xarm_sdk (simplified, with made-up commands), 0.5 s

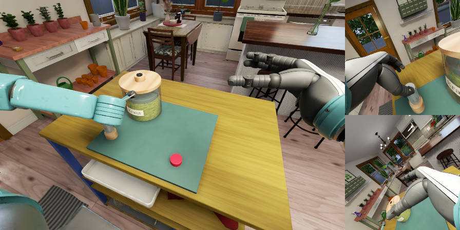R 400 26 406, 14 99 -7, 99 -15 -3, 96, tips 15 -12 123, 21 106 124, 4 106 125. L 384 459 154, 38 33 -86, 4 -94 -34, 61, tips 15 -9 124, 21 -84 125, 4 -85 125. Camera 105 35 532, 67 31 -67, 42 -91 0
right.set_servo_cartesian([400.4, 26.4, 406.4, -156.3, -85.5, 58.0])
right.set_gripper_position(850)
right.move_thumb(15.0, -12.0, 123.1)
right.move_index(21.2, 105.6, 124.3)
right.move_middle(4.0, 106.3, 125.3)
left.set_servo_cartesian([384.4, 458.8, 154.4, -158.6, -21.9, -6.0])
left.set_gripper_position(538)
left.move_thumb(15.1, -8.7, 124.1)
left.move_index(21.3, -84.2, 125.3)
left.move_middle(3.8, -84.7, 125.3)

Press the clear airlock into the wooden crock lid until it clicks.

right.set_servo_cartesian([400.4, 26.4, 406.5, -156.4, -85.5, 58.1])
left.set_servo_cartesian([384.3, 458.0, 108.0, -158.6, -21.8, -6.0])
left.set_gripper_position(385)
left.move_thumb(15.2, -21.2, 124.2)
left.move_index(21.3, -75.5, 125.3)
left.move_middle(3.8, -78.0, 125.4)
